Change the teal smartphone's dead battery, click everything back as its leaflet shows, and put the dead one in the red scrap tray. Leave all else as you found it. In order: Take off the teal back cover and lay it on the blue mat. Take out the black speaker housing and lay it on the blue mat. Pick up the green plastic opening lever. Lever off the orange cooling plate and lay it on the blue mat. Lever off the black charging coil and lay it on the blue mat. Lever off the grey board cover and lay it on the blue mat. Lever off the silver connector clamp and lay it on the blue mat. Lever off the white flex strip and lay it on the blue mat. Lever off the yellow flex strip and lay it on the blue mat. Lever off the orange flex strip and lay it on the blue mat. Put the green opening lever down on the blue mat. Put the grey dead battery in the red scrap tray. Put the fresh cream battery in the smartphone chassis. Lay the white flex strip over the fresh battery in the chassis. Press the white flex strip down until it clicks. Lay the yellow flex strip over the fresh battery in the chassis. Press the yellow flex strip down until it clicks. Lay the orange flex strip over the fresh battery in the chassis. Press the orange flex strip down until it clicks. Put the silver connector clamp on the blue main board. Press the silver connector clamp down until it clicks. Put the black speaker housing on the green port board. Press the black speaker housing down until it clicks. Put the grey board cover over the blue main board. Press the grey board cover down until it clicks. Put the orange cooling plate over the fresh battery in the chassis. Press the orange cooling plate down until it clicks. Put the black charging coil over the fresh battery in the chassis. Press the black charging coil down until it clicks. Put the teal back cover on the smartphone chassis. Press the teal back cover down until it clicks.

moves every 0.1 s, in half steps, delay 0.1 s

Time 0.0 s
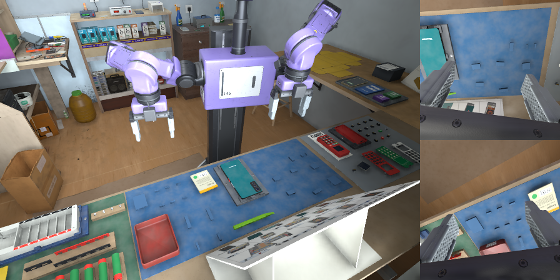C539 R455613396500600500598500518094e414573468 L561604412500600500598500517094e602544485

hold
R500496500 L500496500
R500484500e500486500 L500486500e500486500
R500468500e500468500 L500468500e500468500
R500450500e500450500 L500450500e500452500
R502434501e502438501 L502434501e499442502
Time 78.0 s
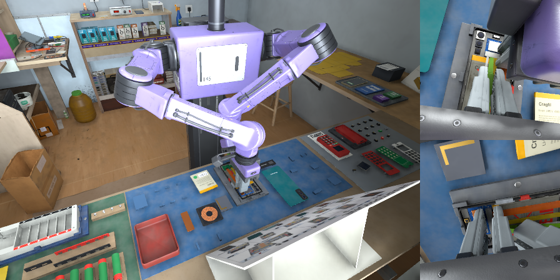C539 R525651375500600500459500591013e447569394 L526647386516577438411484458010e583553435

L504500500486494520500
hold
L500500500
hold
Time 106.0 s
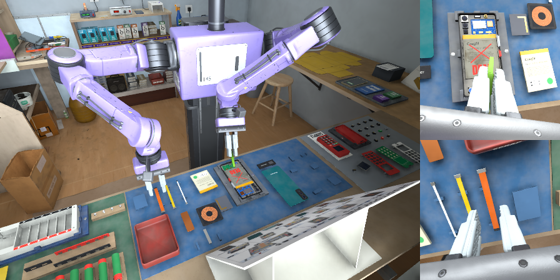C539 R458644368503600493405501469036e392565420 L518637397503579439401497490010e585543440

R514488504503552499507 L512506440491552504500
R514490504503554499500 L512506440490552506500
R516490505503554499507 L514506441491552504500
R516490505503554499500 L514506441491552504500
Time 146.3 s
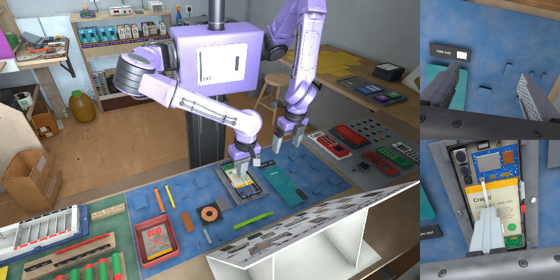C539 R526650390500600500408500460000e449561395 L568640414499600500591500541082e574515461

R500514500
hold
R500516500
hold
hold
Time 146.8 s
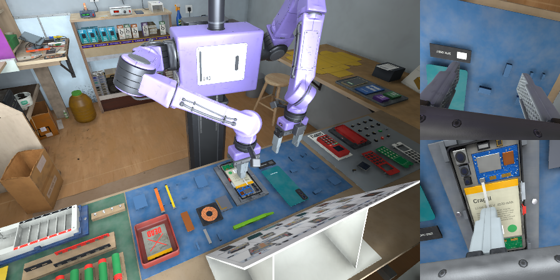C539 R526651390500600500408500460000e449562395 L568640414500600500591500541082e574515461

hold
R500510500
R500506500
R496494500
R490480497500500500510
R470470492500500500506
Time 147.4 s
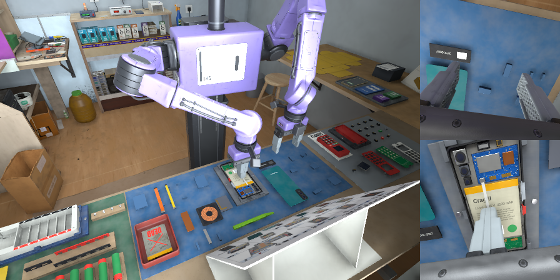C539 R526651390500600500409500460000e449562395 L568640414499600500591500541082e574515461

R447466483500498500508
R416474473
R393486464500500500503
R380496459
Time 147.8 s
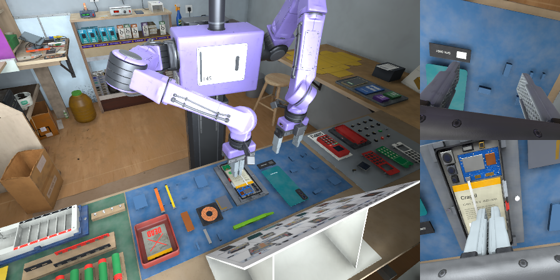C539 R519646387500600500409500459006e442559396 L568640414499600500591501541082e574515461

R374502458500500500504
R371502458
R371502458
R370502457
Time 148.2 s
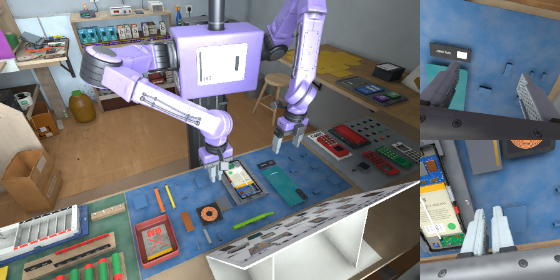C539 R501646381501600500409500459012e425558399 L568640414499600500591501541082e574515461

R371502458502500501505
R374502458
R381502462
R403502468
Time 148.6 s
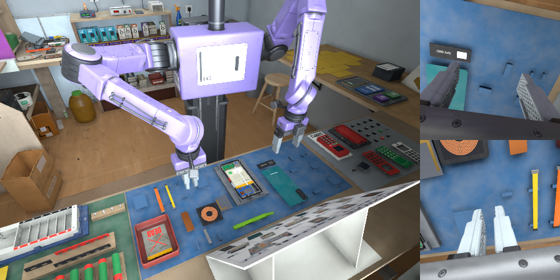C539 R478646373501600500409501459017e407559408 L568640414499600500591501541082e574515461

R427502478
R457500486
R479500492
hold
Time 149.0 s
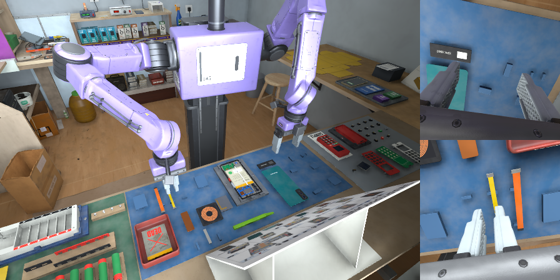C539 R468646370501600500409501459017e402560412 L568640414499600500591500541082e574515461

hold
hold
hold
R498506503
R496514507
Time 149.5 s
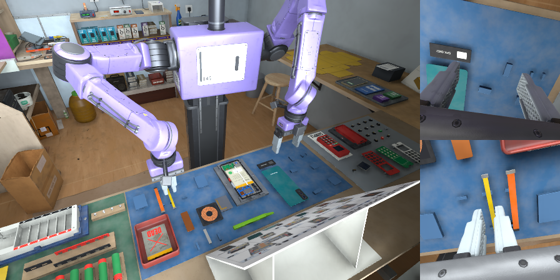C539 R466646369500600500409500459017e401560412 L568640414499600500591500541082e574515461

R492526509
R491534511
R494534510
R496528507
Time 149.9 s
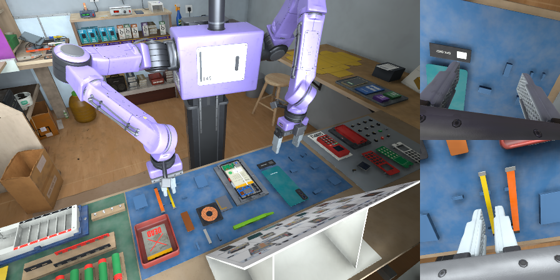C539 R465651371500600500409500459017e401561412 L568640414499600500591500541082e574515461

R498520503
R499514502
hold
hold
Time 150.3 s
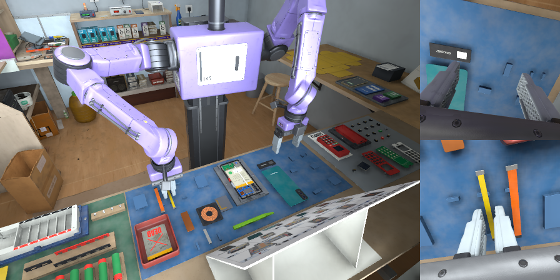C539 R465653371500600500409500459017e401562412 L568640414499600500591500541082e574515461

hold
R500500500499500502490
hold
hold
R502500501500500500500
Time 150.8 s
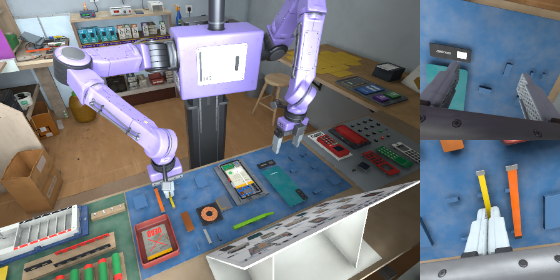C539 R465654371500600500409500459005e401562411 L568640414499600500591500541082e574515461

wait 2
R500500500
hold
R500496500
R500490500
R503476502
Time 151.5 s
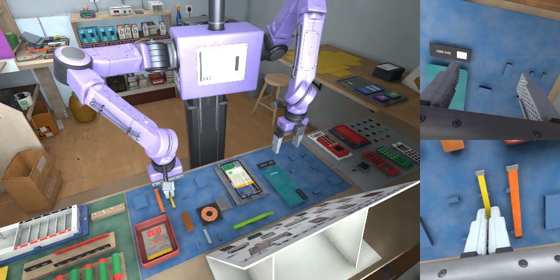C539 R465654371500600500409500459006e401562411 L568640414499600500591500541082e574515461

R511462504
R533456511
R560458520
R594470530
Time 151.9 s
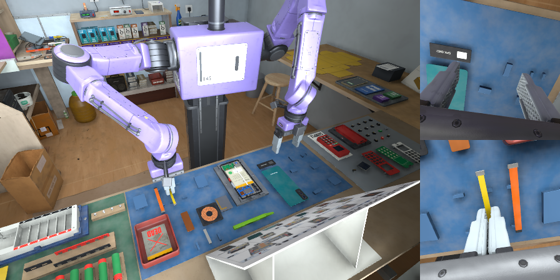C539 R468648372500600500409500459006e402560411 L568640414500600500591500541082e574515461

R619484538
R634494545
R642498547
R644498548
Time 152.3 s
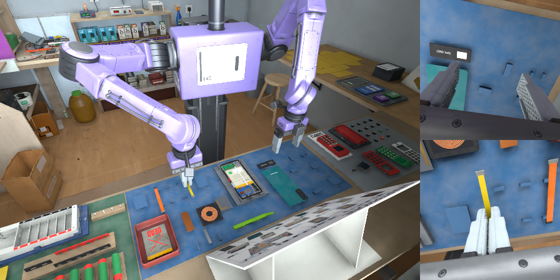C539 R482646377499600500409499459006e411557406 L568640414500600500591500541082e574515461

R644498548
R644500548
R637502547
R618506540
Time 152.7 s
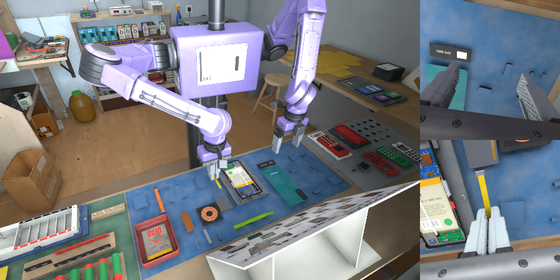C539 R507645385499600500409499459006e434557397 L568640414500600500591500541082e574515461

R593510532
R558514520
R532514509
R512510503
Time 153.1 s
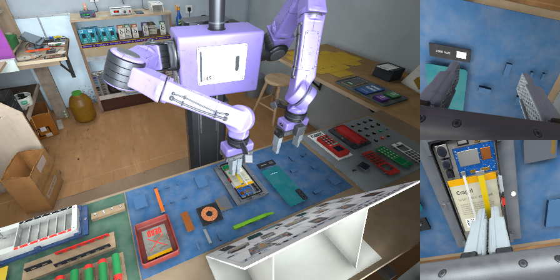C539 R520647390499600500409499459006e444558396 L568640414499600500591500541082e574515461

R504506500
hold
hold
hold
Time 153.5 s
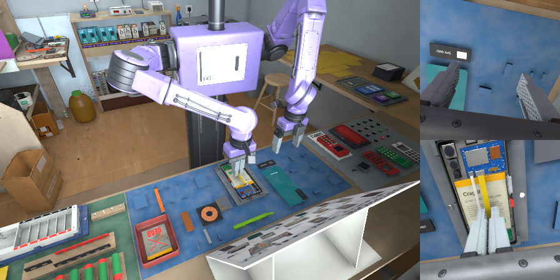C539 R522648390500600500409500459006e445559396 L568640414499600500591500541082e574515461

R500502500
R499504502
R499508502
R499510502
R499510502
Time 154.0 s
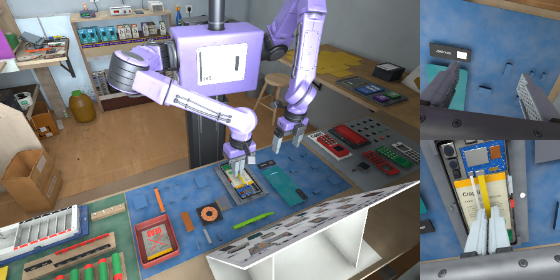C539 R522649390500600500409500459006e445560396 L568640414499600500591500541082e574515461

R500510500
R500508500
R500506500500500500510
R500504500500500500506
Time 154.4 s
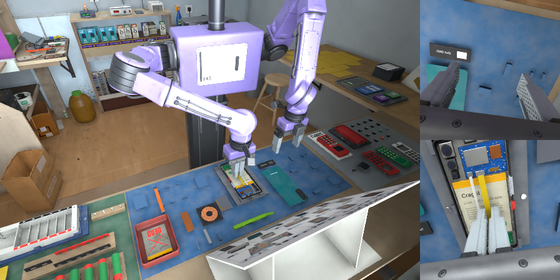C539 R522650390500600500409500459015e446561395 L568640414499600500591500541082e574515461

hold
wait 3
R500498500
R500496500
R500492500
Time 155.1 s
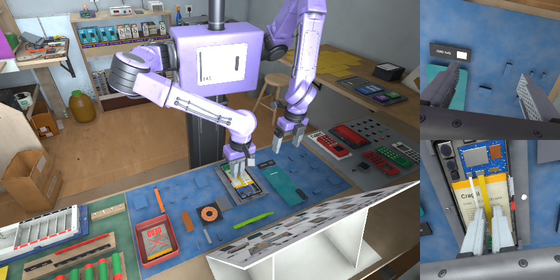C539 R522650390500600500409500459012e446561395 L568640414499600500591500541082e574515461

R500492500500500500503
R500494500500500500503
R502496497500500500493
R504498493
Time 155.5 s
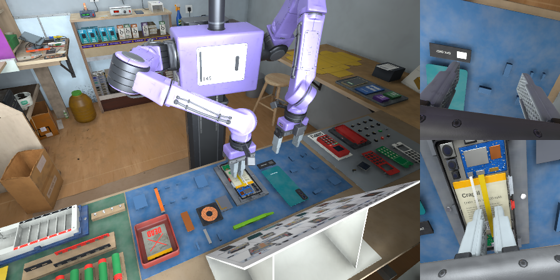C539 R522649390500600500409500459003e446560396 L568640414499600500591500541082e574515461

R503500490500500500495
R503504490
R502506492
R503510495
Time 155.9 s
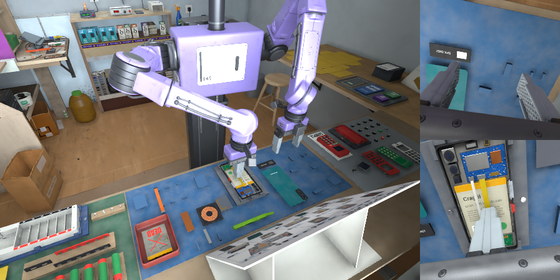C539 R522650389500600500409500459000e446561395 L568640414499600500591500541082e574515461

R502512497
R501512498
R500514500
hold
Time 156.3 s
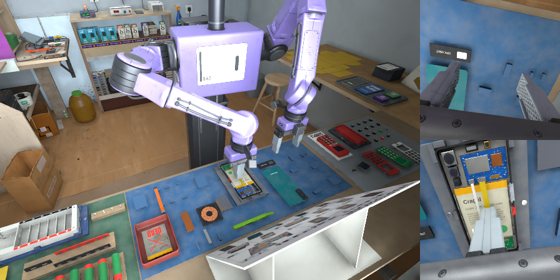C539 R523650388500600500409500459000e447561395 L568640414499600500591500541082e574515461

R500516500
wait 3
R500510500
R501504498
R497492498
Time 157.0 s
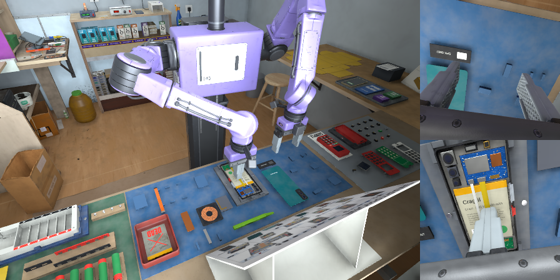C539 R523651388500600500409500459000e447561395 L568640414500600500591500541082e574515461

R487478495500500500510
R463468487500500500506
R436466478500500500508
R405478469
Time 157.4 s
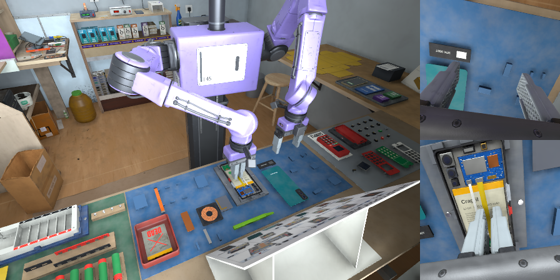C539 R520648387500600500409500459002e442559396 L569640414499600500591501541082e574515461

R384488461500500500504
R371498455
R364500454500500500504
R363502453
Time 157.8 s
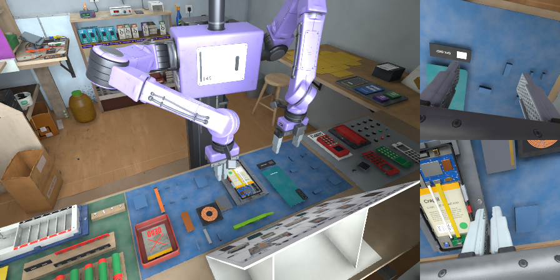C539 R503646381500600500409500459014e425557400 L568640414499600500591501541082e574515461

R362502455500500500503
R363502453
R363502453502500501503
R364502454
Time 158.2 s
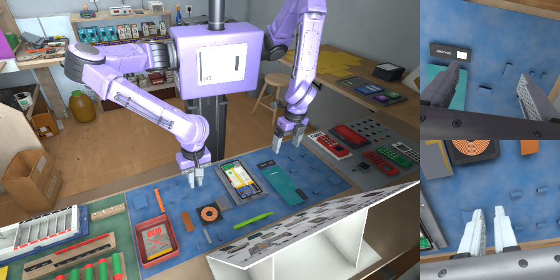C539 R484646375501600500409500459017e412558405 L568640414499600500591501541082e574515461

R372502457
R395502465
R420500474
R454500484499500502500
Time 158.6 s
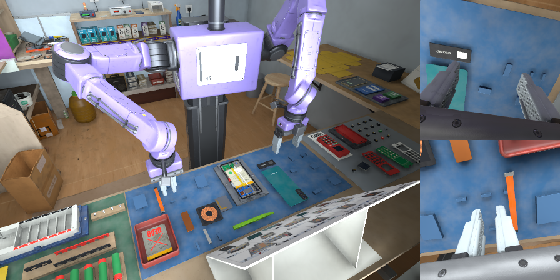C539 R463646368501600501409501459020e399560414 L568640414499600500591500541082e574515461

R477500491
hold
hold
hold
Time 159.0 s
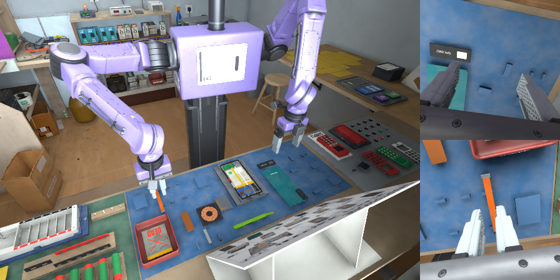C539 R458646366500600500409500459020e397560415 L568640414499600500591500541082e574515461

R496506502
R494514506
R492526509
R491534511
R493534512
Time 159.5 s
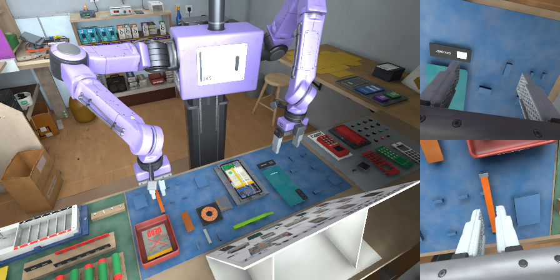C539 R458648366500600500409500459020e397561415 L568640414499600500591500541082e574515461

R495530509
R498522503
R499514502
R500508500
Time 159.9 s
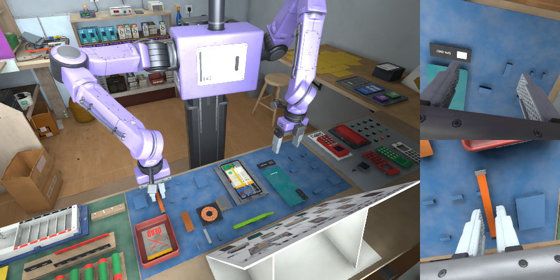C539 R457653368500600500409500459020e397563415 L568640414499600500591500541082e574515461

hold
hold
R500500500500500500488
hold
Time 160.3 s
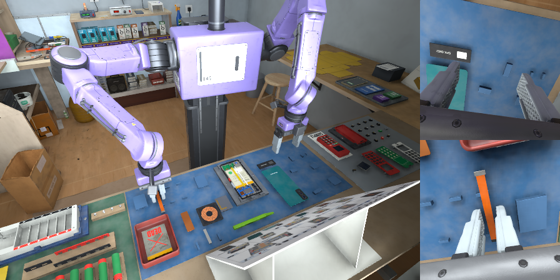C539 R457654368500600500409500459020e397563415 L568640414499600500591500541082e574515461

hold
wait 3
R500496500
R500490500
R502478501e494502506
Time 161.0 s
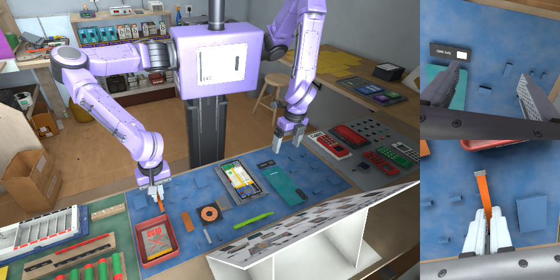C539 R457654368500600500409500459009e397563415 L568640414499600500591500541082e574515461

R507466504
R526458511
R550458518
R581468528
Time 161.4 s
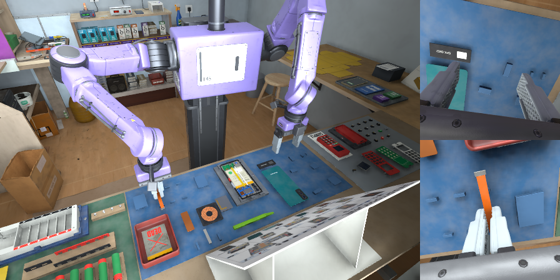C539 R458649369500600500409500459009e397562415 L568640414500600500591500541082e574516461

R606482533
R623492540
R630496543
R634498545
